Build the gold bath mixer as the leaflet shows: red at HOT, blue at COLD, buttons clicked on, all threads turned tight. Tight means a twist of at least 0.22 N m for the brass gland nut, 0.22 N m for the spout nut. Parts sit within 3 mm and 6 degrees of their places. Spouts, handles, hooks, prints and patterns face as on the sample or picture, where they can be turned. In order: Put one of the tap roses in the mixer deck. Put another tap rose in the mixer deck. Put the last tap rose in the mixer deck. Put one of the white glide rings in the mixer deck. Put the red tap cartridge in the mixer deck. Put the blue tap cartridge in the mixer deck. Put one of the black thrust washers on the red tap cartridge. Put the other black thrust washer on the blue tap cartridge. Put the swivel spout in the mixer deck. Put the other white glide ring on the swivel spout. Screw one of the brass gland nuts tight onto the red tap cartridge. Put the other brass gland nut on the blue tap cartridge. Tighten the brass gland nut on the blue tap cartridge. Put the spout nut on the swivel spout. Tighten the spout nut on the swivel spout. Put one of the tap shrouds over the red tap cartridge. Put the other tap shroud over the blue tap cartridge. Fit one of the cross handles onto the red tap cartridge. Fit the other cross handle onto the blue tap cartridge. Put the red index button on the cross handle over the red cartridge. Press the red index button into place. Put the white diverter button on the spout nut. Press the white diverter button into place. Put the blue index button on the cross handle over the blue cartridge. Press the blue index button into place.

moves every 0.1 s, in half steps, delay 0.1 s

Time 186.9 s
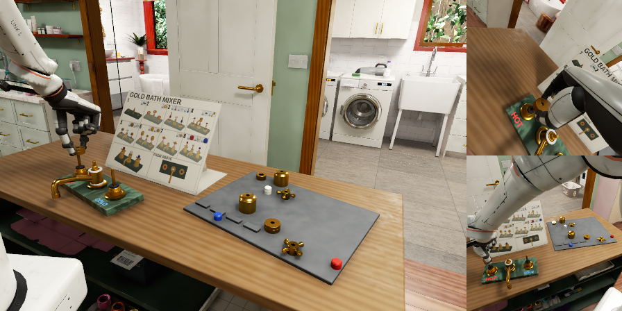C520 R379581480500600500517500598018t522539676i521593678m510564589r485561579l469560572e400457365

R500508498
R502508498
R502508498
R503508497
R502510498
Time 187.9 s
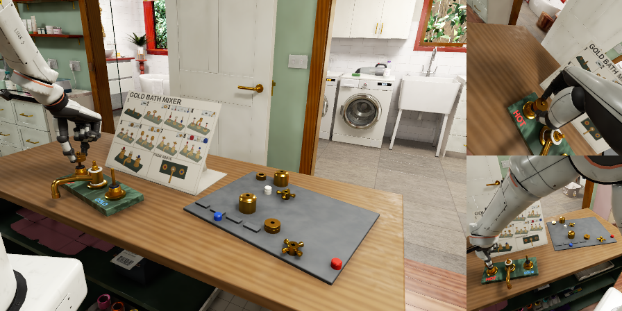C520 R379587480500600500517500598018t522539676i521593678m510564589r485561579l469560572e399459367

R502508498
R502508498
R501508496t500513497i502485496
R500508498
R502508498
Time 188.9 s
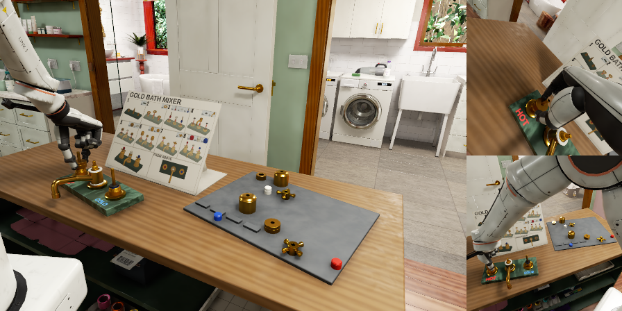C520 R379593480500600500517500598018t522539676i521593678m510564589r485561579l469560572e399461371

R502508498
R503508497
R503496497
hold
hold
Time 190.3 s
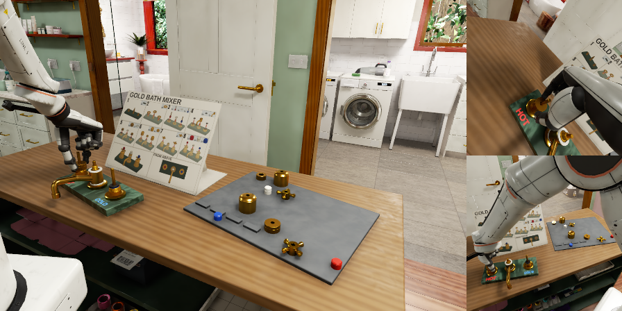C520 R379594480500600500518500598024t517535676i527596678m510563594r486559583l469559575e399461371

Rt483510500i515490500r500500502
Rt494511500i505489499m500500502
Rt506513499i496487497r500499501l500500501
Rt512515499i491484496m500500501r500499501
Rt513508500i491487496m500500501r500500501l501499501
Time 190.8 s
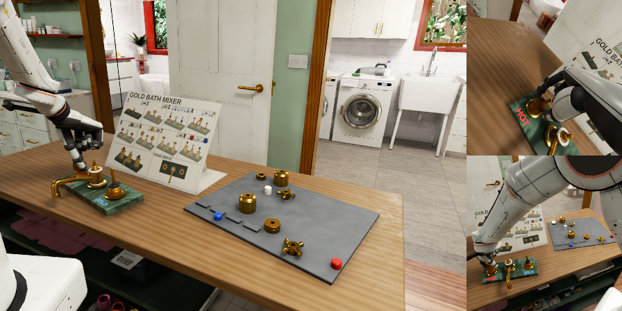C520 R379594480500600500518500598004t501549676i544585678m509563597r486559586l469558577e399461371

Rr500500501
Rt514508498i492488495
Rt514509498i491488495m500500501l500500501
Rt516509497i490488495r500500501
Rt516511497i490487495
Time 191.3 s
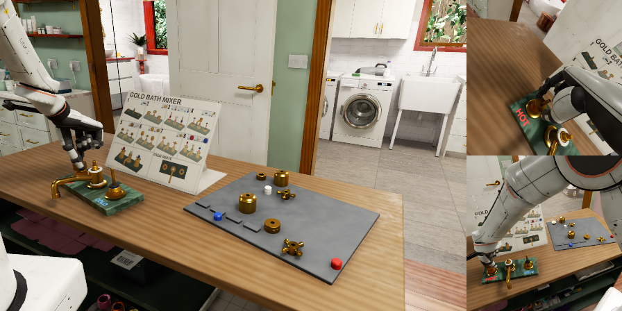C520 R379593480500600501517499598011t506544677i537589679m509563598r486559587l469558579e399461371

Rt516513496i491486495
Rt515515495i493485494
Rt512517495i495484495
Rt504500499i496500499
Rt501497500i498503500
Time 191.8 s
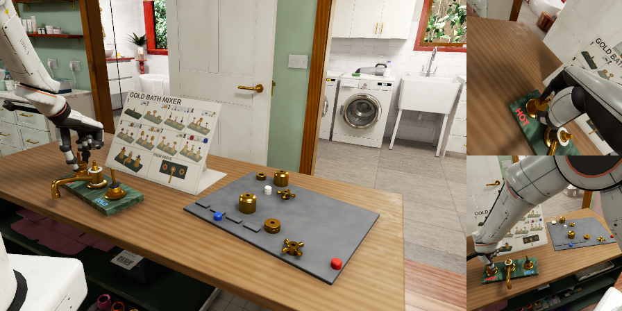C520 R379594480500600500517499598018t522538677i522593678m510563599r486559588l469558579e399461371

Rt500496500i499504500
Rt496497500i504502500
Rt488500500i512499500
Rt481506500i518494500
Rt481510500i518490500
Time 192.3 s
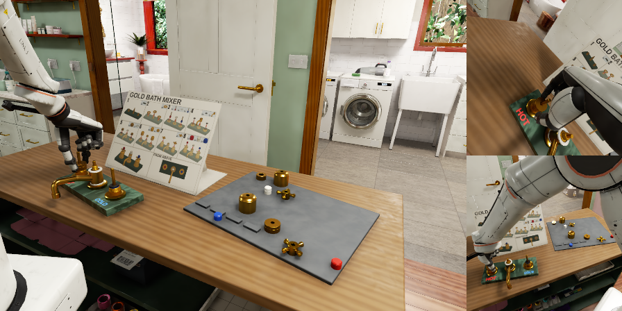C520 R379594480500600500517500598023t512535677i531596678m510563599r486559588l469558579e398461371

Rt490511499i510490499
Rt502512499i500488498
Rt510515499i492485496
Rt511514498i490483495
Rt513508500i491486496
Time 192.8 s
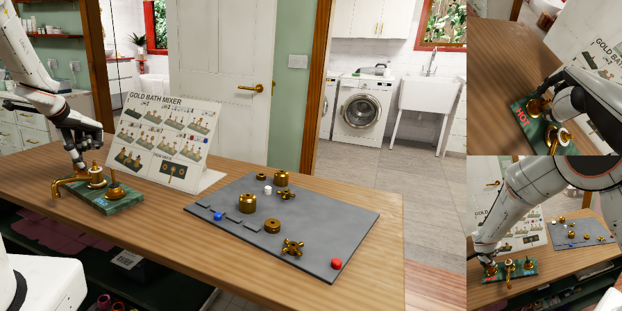C520 R379594480500600500517500598004t501549676i543586678m510563599r486559588l469558579e399461371

Rt514508499
Rt515508499i491487495
Rt515509497i490486494
Rt515510496i489486494
Rt515512496i490485494
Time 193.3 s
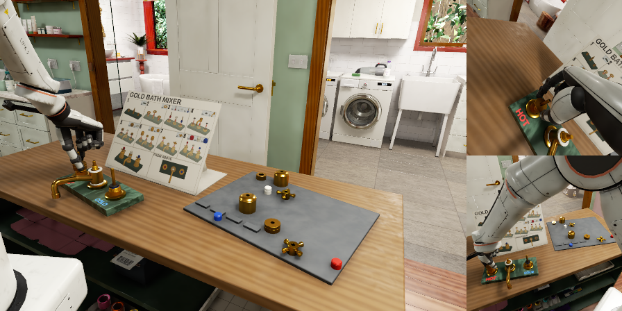C520 R379594480500600500517500598013t509543677i536591679m510563599r486559588l469558579e399461371

Rt514514496i491484495
Rt512515496i494483495
Ri497483495
Rt501497499i498501499
Rt499495499i499504499
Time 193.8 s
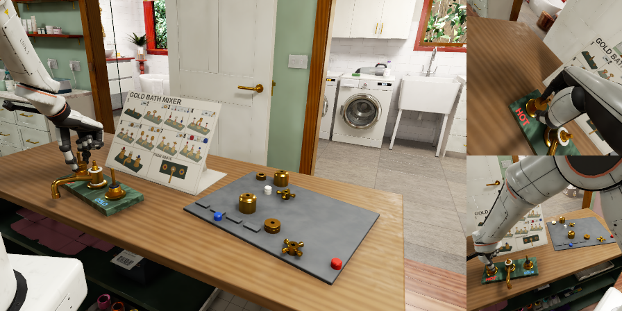C520 R379594480500600500517500598018t523539677i522593678m510563599r486559588l469558579e399461371

Rt497495500i502504500
Rt491498500i509501500
Rt483504500i516496500
Rt480509500i519491500
Rt486511500i513490500
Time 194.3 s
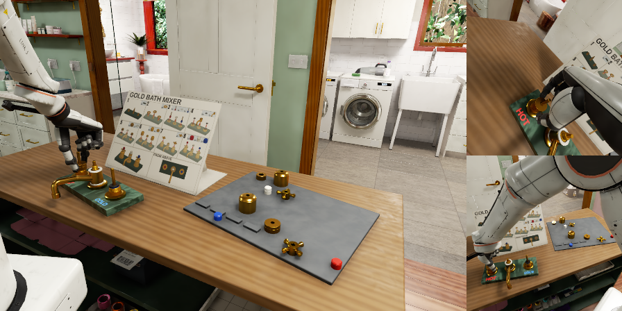C520 R379594480500600500517500598021t508537676i536594678m510563599r486559588l469558579e399461371

Rt497511500i503489499
Rt507514499i494486497
Rt511515499i491484496
Rt512508499i492487496
Rt512507499i492488496
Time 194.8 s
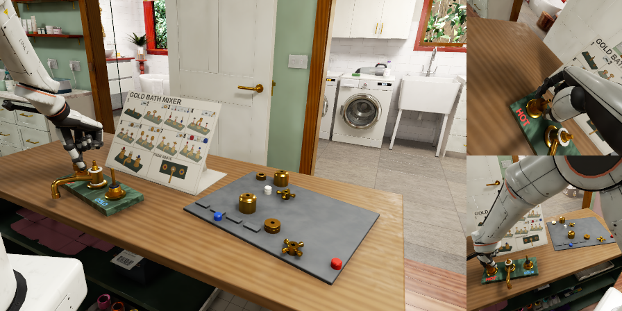C520 R378593480500600500517500598003t502549676i542584678m510563599r486559588l469558579e399461371

Rt514507498i492488495
Rt514509498i491488495
Rt515510497i490488494
Rt515511496i490487494
Rt515513496i491486495
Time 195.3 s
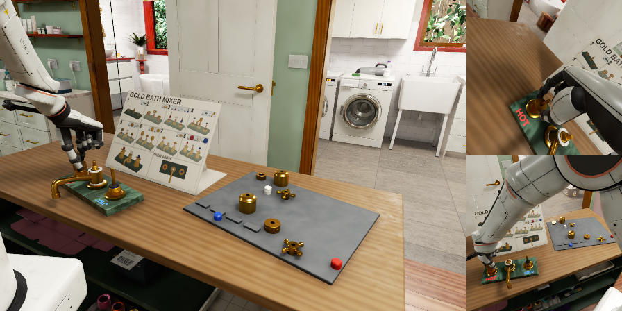C520 R379594480500600500517500598014t511542677i533591678m510563599r486559588l469558579e399461371

Rt513515495i493484495
Rt511516495i495484495
Rt503499500i496500500
Rt500496500i499504500
Rt499496500i501504500
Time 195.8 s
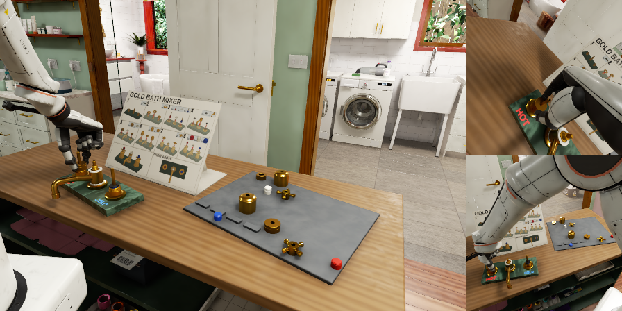C520 R379594480500600500517500598020t522537677i521594678m510563599r486559588l469558579e399461371

Rt494498500i506502500
Rt486502500i514498500
Rt480507500i518493500
Rt482510499i516490499
Rt492511499i507490499
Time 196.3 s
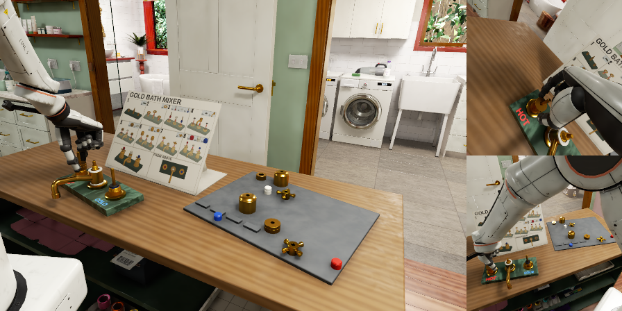C520 R379594480500600500517500598017t504539677i540592678m510563599r486559588l469558579e399461371

Rt504513499i498488498
Rt511515499i492485496
Rt513509500i491486496
Rt513508500
R503500497t514508499i492487496
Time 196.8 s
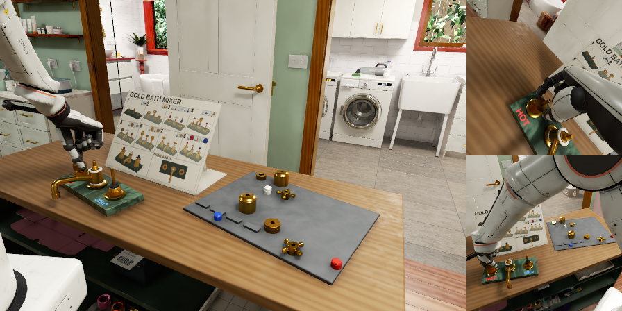C520 R379593480500600500518500598005t502548676i542586678m510563599r486559588l469558579e399461371

Rt514509498i491487495
Rt515509497i490487494
Rt516511496i489487494
Rt516513496i490486495
Rt515514496i493484495
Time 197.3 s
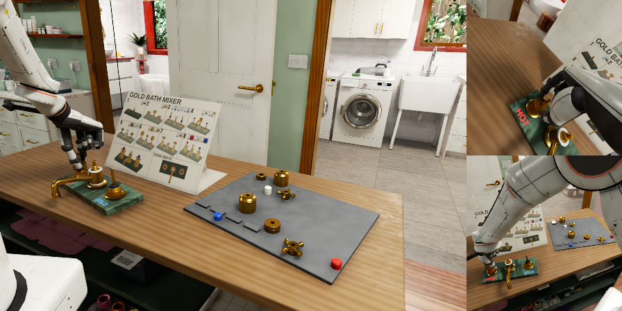C520 R379594480500600500517500598015t512541676i531592678m510563599r486559588l469558579e399461371

Rt512516496i495484495
Rt505499500i496500500
Rt502497500i498502500
Rt501495500i500504500
Rt498496499i503502499
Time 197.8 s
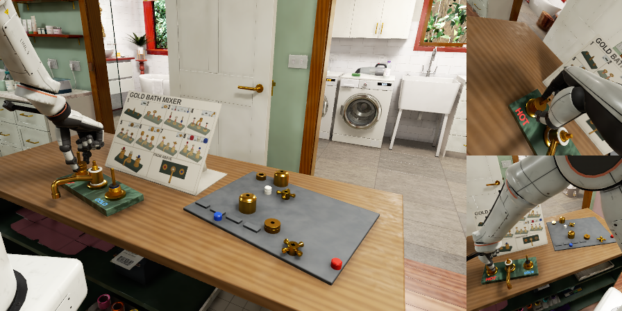C520 R379594480500600500517500598021t521537677i522595678m510563599r486559588l469558579e399461371

Rt490499500i510500500
Rt482505500i517495500
Rt480510500i518490500
Rt488511499i512490499
Rt499512499i501489498
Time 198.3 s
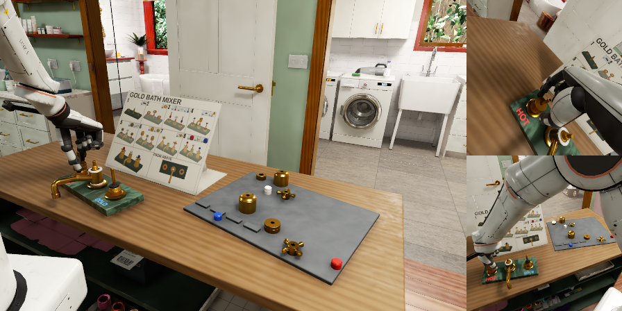C520 R379594480500600500517500598014t500541677i543590678m510563599r486559588l469558579e399461371

Rt509514499i493485497
Rt512514499i490483496
Rt513508500i492486496
Ri492486495
Rt514508499i491487495
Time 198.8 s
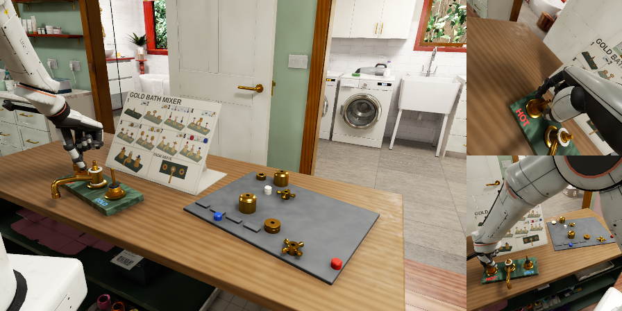C520 R379594480500600500517500598006t503548677i542587679m510563599r486559588l469558579e399461371

Rt515509497i490487494
Rt516509496i490486494
Rt516511496i490485494
Rt514513496i491484495
Rt512515496i493484495
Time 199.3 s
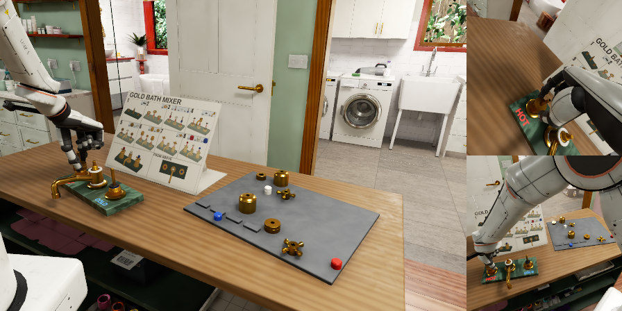C520 R379594480500600500517500598016t515540677i529592679m510563599r486559588l469558579e399461371

Rt510516495i496483495
Rt502498499i497500499
Rt500495500i499504500
Rt498495500i501504500
Rt492497500i507502500
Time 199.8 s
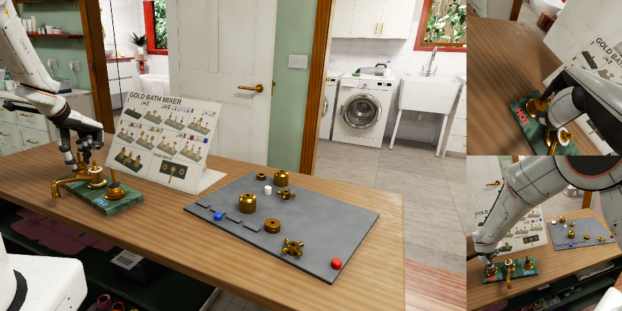C520 R379594480500600500517500598022t522536676i522596678m510563599r486559588l469558579e399461371

Rt484503500i515497500
Rt480508500i519492500
Rt483510500i515490500
Rt494511500i505489499
Rt506514499i496487497
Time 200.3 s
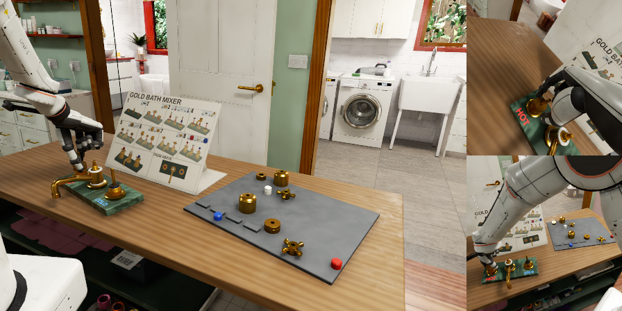C520 R379594480500600500517500598012t498543677i544588678m510563599r486559588l469558579e399461371

Rt512515499i491484496
Rt513508500i492487496
Ri492487496
Rt513507498i492488495
Rt514508498i491488495
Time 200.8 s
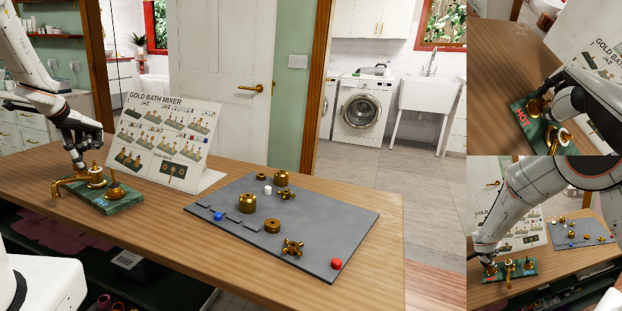C520 R379594480500600500517500598006t504547677i541586679m510563599r486559588l469558579e399461371

Rt515509497i490488495
Rt516510496i490487494
Rt515512496i491486495
Rt514515496i493485495
Rt512516495i495484495
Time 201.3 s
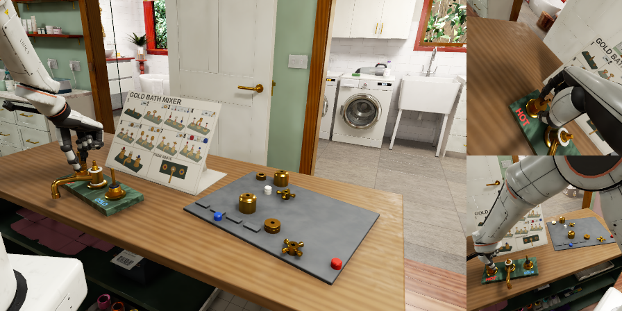C520 R379594480500600500517500598017t516539677i527592678m510563599r486559588l469558579e399461371

Rt504500499i495500499
Rt502497499i498503499
Rt500496500i500504500
R500498498t496497500i504503500
Rt488501500i512499500
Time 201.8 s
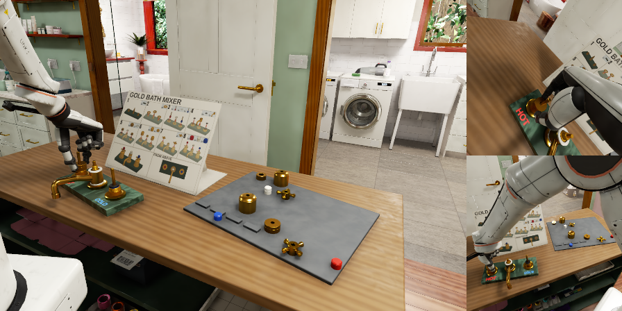C520 R379594480500600500517500598024t522535676i522596678m510563599r486559588l469558579e399461371

Rt481506500i518494500
Rt481510500i518490500
Rt489511500i509490500
Rt501513499i499488498
Rt510515499i492485496
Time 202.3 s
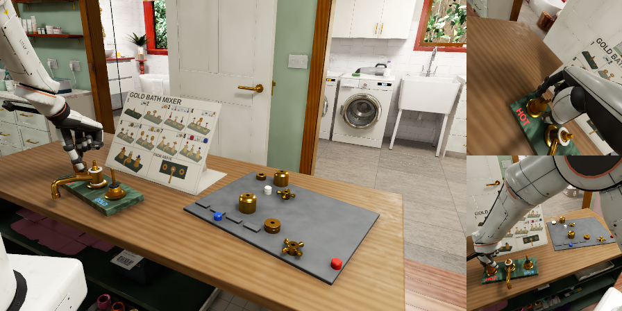C520 R379594480500600500517500598008t498545677i545587678m510563599r486559588l469558579e399461371

Rt512514498i491483495
Rt513508500i492487496
Rt514507499i491487495
Rt515508499i490487495
Rt516509498i490487495
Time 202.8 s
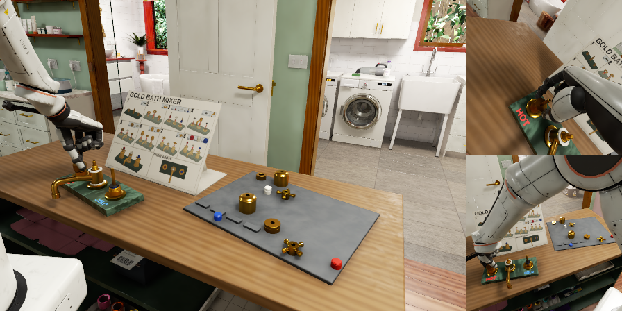C520 R379594480500600500517500598008t504546677i540588679m510563599r486559588l469558579e399461371

Rt516510497i490486495
Rt516512496i491485494
Rt515514495i492484494
Rt513515495i494484494
Rt511516495i497483495
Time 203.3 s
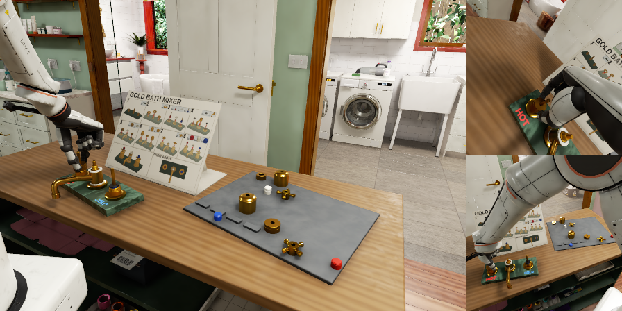C520 R379594480500600500518500598017t518540677i525593678m509563599r486559588l469558579e399461371

Rt503497500i498501500
Rt501494500i500504500
Rt498495500i502504500
Rt491498500i509501500
Rt483504500i516496500
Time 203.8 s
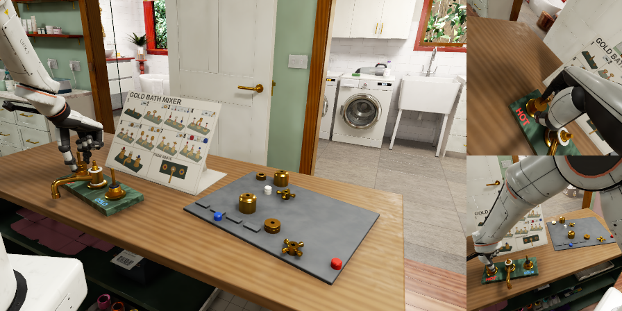C520 R379594480500600500517500598024t520534676i523597678m510563599r486559588l469558579e398461371

Rt480509500i519491500
Rt486511500i513490500
Rt497512500i503489499
Rt507514499i494486497
Rt512515498i491483495
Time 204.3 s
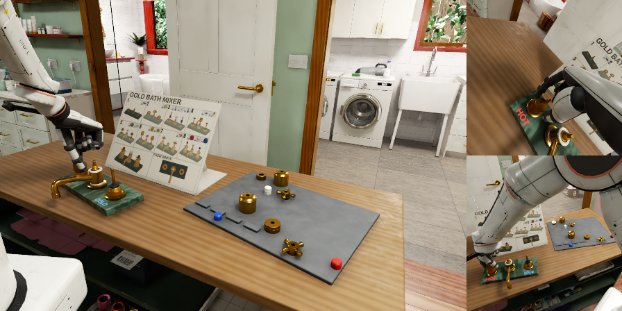C520 R379594480500600500517500598006t500548677i544586679m510563599r486559588l469558579e398461371

Rt513508500i492486496
Rt513507499i492487495
Rt514507499i491487495
Rt514508497i490487494
Rt514509497i489486494
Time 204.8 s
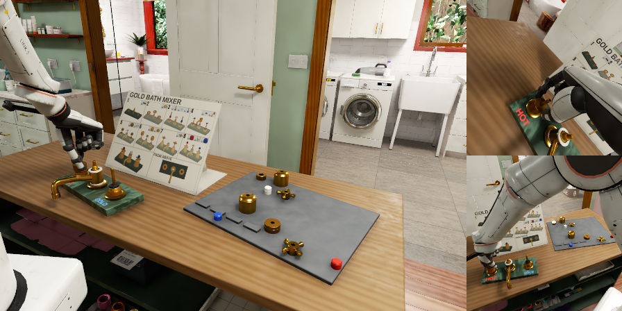C520 R379594480500600500517500598009t507545677i539589679m510563599r486559588l469558579e399461371

Rt515511496i490486494
Rt514513496i492485495
Rt512515496i493484495
Rt510515495
Rt503498499i496500499
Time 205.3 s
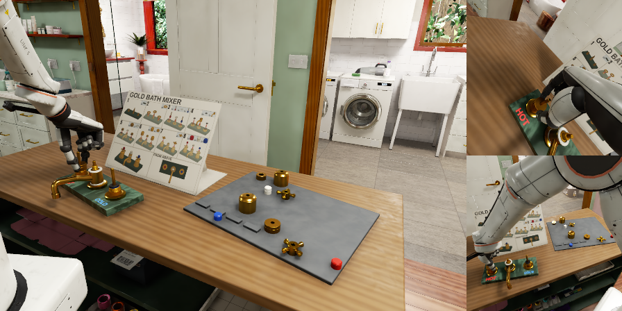C520 R379594480500600500517500598017t520540677i524593678m510563599r486559588l469558579e399461371

Rt501495500i499503500
Rt499495500i500504500
R500498498t494497500i505502500
Rt485501500i513498500
Rt480507500i519493500
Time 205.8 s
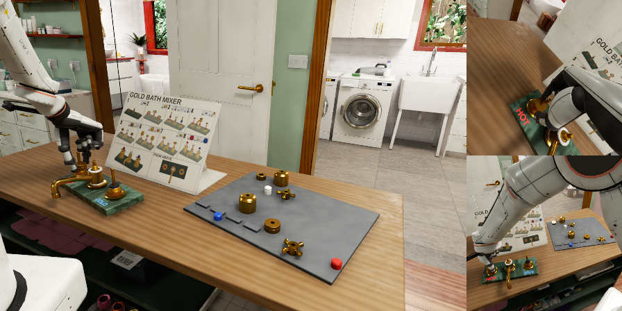C520 R379594480500600500517500598024t518534676i525597678m510563599r486559588l469558579e398461371

Rt482511500i517490500
Rt493511500i508489499
Rt504513500i498488498
Rt511515499i491485496
Rt513509499
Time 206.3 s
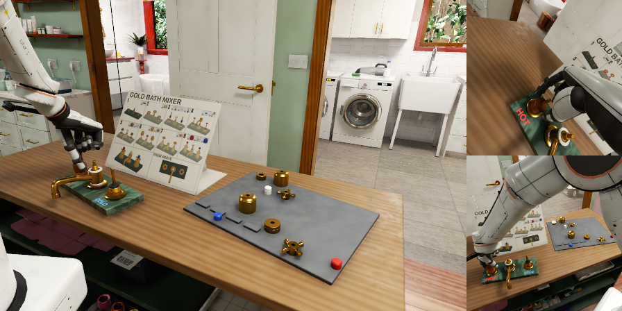C520 R379594480500600500517500598003t501549677i544585678m510563599r486559588l469558579e398461371

Rt512507499
Rt513507499i492488496
Rt514508498i491488495
Rt515509497i490488494
Rt516511496i490487494
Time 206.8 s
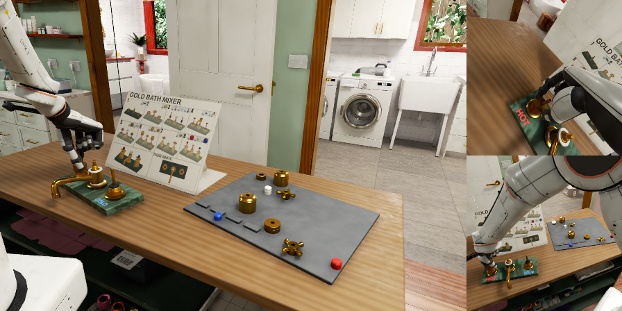C520 R379594480500600500517500598010t507544677i538588679m510563599r486559588l469558579e399461371

Rt515512496i490486495
Rt514514496i492485495
Rt512516495i494484495
Rt504500499i495500499
Rt502498500i498502500
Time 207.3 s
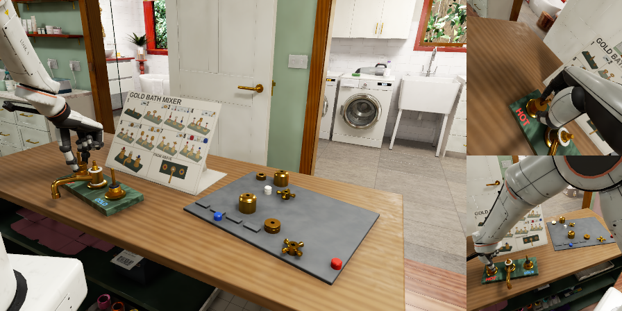C520 R379594480500600500517500598019t521538677i522592678m510563599r486559588l469558579e399461371

Rt500496500i500504500
Rt497497500i503503500
Rt489500500i510500500
Rt482506500i517495500
Rt481510500i519490500
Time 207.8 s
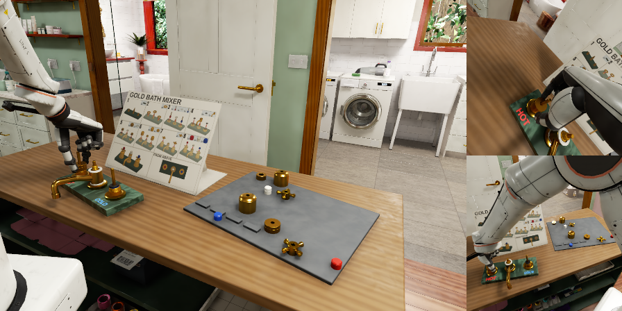C520 R379594480500600500517500598024t514534677i529596678m510563599r486559588l469558579e398461371

Rt488511499i511490499
Rt499512499i501489498
Rt509514499i494486497
Rt512514499i491483496
Rt513508500i492486496
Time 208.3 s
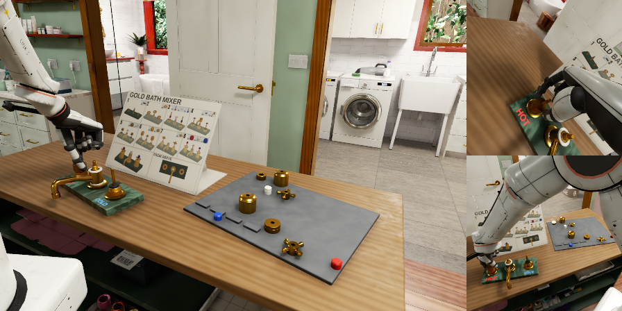C520 R379594480500600500518500598004t501549676i543585678m509563599r486559588l469558579e398461371

Rt513508499i491487495
Rt515508499i491488495
Rt516509498i490487495
Rt517510497i490487495
Rt516511496i490486494
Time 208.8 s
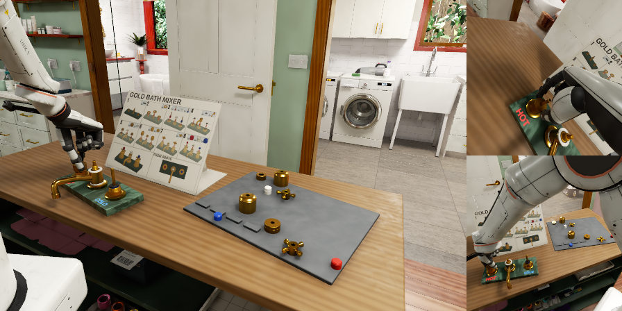C520 R379594480500600500517500598012t507543677i536590679m509563599r486559588l469558579e399461371

Rt515513495i491485494
Rt514515496i494484495
Ri497483495
Rt504498500i497501500
Rt502495500i499504500
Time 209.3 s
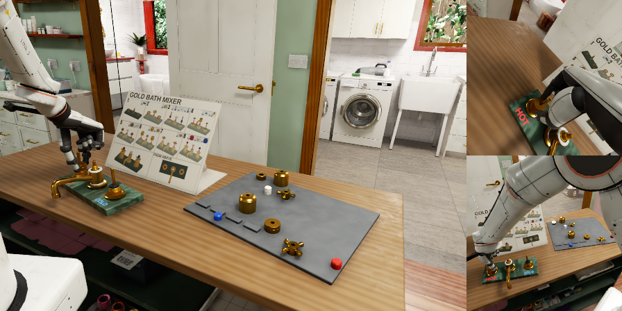C520 R379594480500600500518500598017t521539677i522593678m510563599r486559588l469558579e399461371

Rt500495500i501504500
Rt493497500i507501500
Rt485502500i515497500
Rt480508500i519492500
Rt483511499i515490499
